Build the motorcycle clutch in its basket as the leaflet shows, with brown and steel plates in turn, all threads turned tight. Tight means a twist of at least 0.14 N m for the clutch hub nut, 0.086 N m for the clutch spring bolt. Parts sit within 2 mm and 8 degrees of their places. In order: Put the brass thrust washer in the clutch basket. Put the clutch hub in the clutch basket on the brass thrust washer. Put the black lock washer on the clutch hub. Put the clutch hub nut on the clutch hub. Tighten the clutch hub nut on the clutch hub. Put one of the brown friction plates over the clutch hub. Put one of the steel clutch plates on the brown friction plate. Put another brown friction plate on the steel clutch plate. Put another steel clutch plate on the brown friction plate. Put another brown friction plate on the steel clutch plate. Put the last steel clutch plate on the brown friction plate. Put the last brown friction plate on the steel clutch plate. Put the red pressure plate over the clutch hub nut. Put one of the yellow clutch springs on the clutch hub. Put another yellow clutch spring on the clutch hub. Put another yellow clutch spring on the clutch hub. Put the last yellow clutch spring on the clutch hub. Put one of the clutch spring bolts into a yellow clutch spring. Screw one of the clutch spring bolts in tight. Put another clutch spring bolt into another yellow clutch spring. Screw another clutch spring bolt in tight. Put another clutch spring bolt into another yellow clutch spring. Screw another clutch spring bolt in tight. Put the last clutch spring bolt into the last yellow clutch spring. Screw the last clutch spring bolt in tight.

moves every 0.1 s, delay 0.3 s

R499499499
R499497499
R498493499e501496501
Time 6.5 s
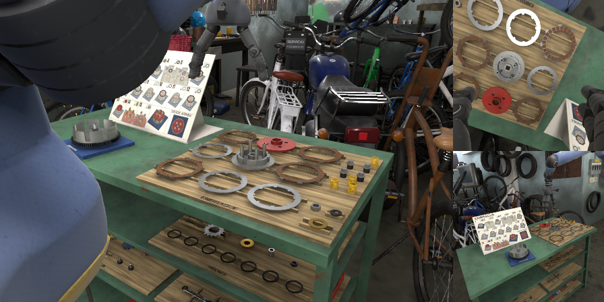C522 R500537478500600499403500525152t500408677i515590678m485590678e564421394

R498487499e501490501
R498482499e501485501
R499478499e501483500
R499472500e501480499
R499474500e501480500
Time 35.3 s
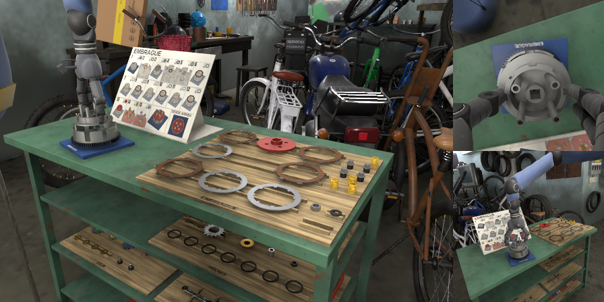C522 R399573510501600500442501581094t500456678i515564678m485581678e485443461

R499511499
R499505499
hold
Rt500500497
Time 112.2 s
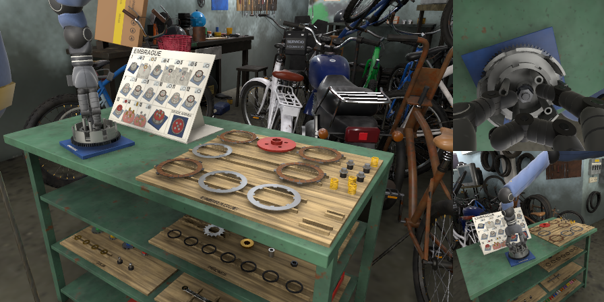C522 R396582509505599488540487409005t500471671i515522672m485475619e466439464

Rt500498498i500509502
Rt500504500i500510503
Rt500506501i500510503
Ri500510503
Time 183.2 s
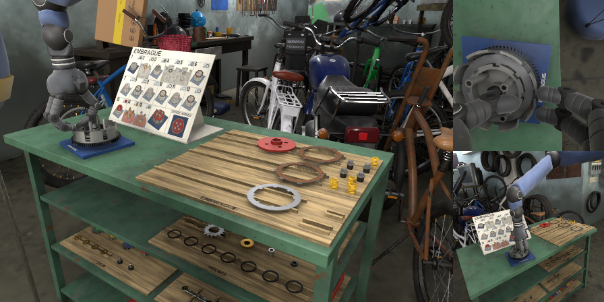C522 R388581502503600503432505427021t500477658i515520660m485521660e475447463

R499479500
R499484499
R499492499
hold
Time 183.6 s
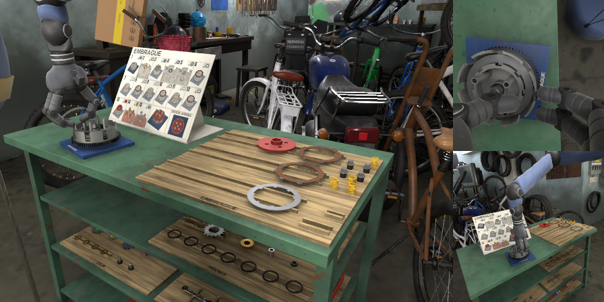C522 R388577502503600503432505427021t500477659i515520660m485521660e476444463

hold
hold
hold
hold
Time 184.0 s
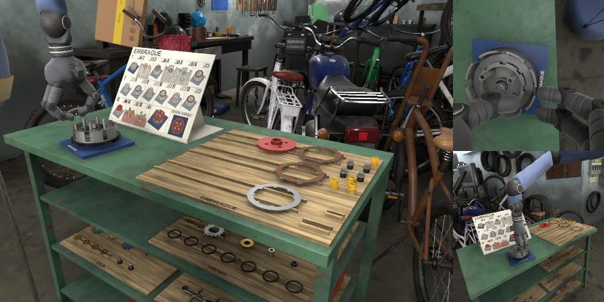C522 R388573502503600503432505427021t500477659i515520660m485521660e476442463

R499499498
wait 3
R508495497t500492500i500508500m500508500
R519491493t500485502i500517504m500517504
R532491490500501500500t500483510i500524517m500523517
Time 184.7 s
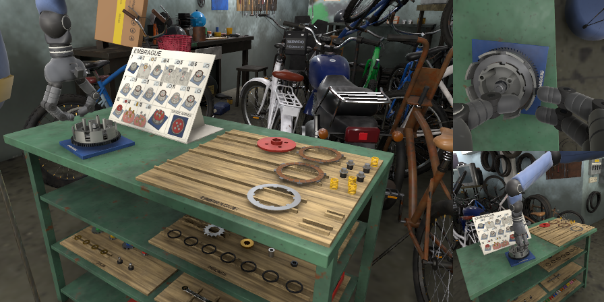C522 R388573501503600503432505427021t500477659i515520660m485521660e476442463

R541493486500502501500t500475517i500527517m500526517e542493488
R551495484500503501500t500475514i500521510m500521510e551494484
R557497482499504500500t500473508i500521503m500522503e554495481
R560498481499505500500t500475502i500522501m500523501e554496478
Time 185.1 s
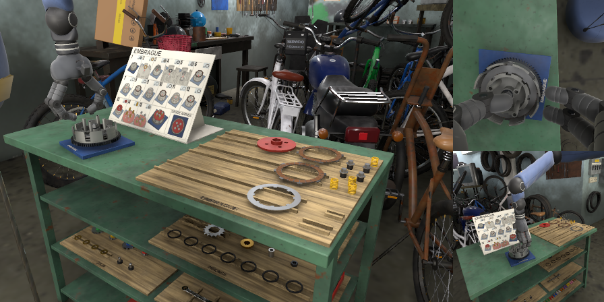C522 R395571499503600504432505427050t500464662i515536667m485536667e484440461

R560501480499504500500t500481499i500520500m500520500e554499475
R560499481499504501500t500490499e555498471
R560499481499504501500t500495500i500506500
R560501481499504500500
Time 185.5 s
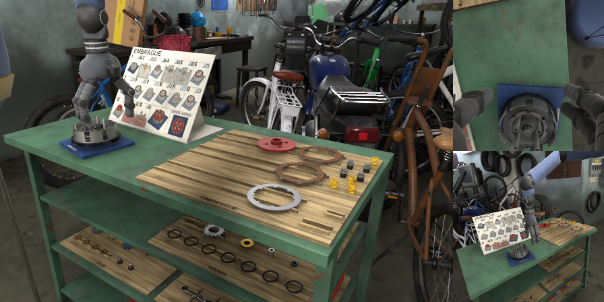C522 R418570492502600503428504431112t500431678i515565678m485566678e506437453

R560500481499504500500t500499500e549499465
R560501481499504500500t500501500e547498463
R560501481499504500500e545499461
R560502480499504500500e543500459
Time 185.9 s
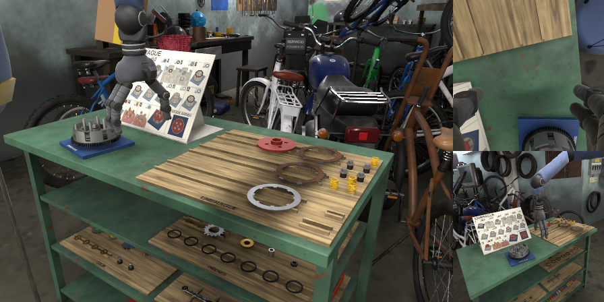C522 R444570484501600503424503435135t500420677i515578678m485577678e530436439

R560500481499505500500
R560500481499505500500
R560501481499504500500e537501454
R560502481499504500500e534499454
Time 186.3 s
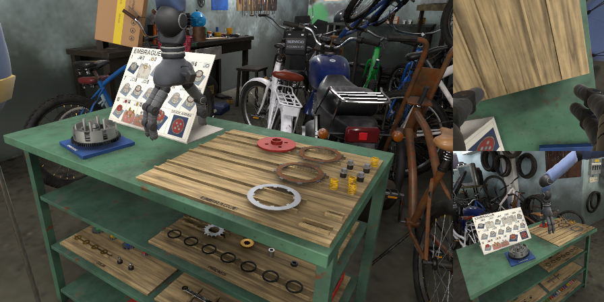C522 R470572476500600502420501440134t500421677i515578678m485577678e549435423

R560502481499504500500e530501455
R560504481500504500500e527503455
R560505481500504500500
R559506481500504500500
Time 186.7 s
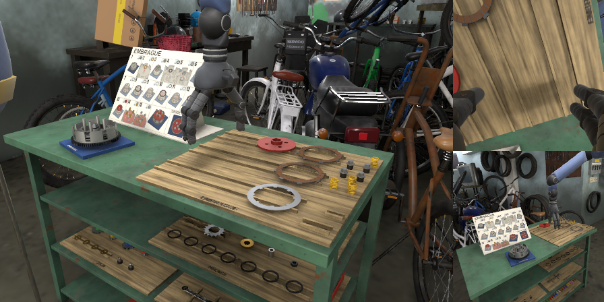C522 R496572469499600500417500445134t500421677i515578678m485577678e565434403

R556507482499504500500e521517456
R550510483499503499500e517519462
R543512486500502499500
R534513489500501499500
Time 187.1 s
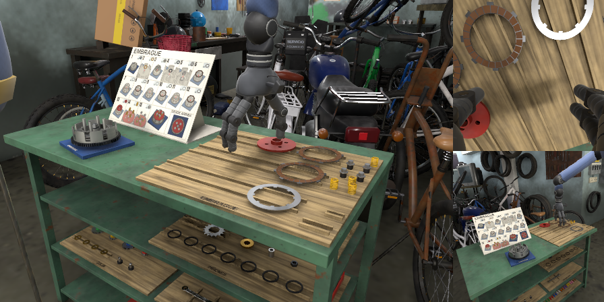C522 R521575461498600500414499450134t500421677i515578678m485577678e576436383

R524514491
R514513495
R507510498
R502505499
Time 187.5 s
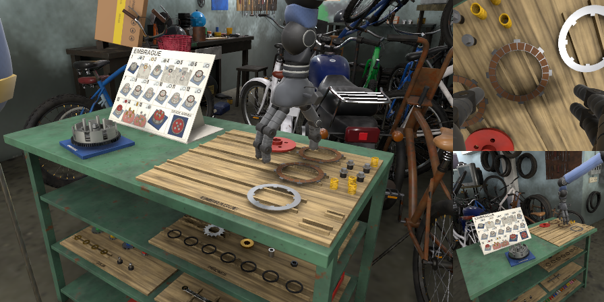C522 R540580455498600499412498452134t500421677i515578678m485577678e582442370

hold
hold
hold
hold
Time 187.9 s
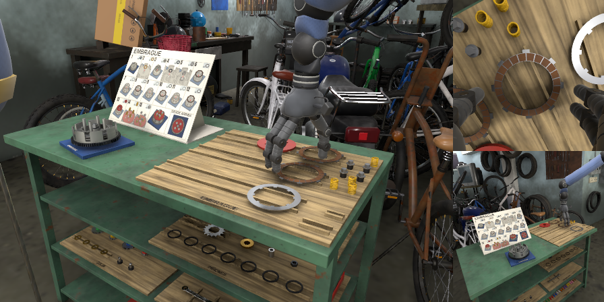C522 R545585454499600499412498453134t500421677i515578678m485577678e582444368

hold
R499498500
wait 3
R499507500e500510503
R499515501
R499517500
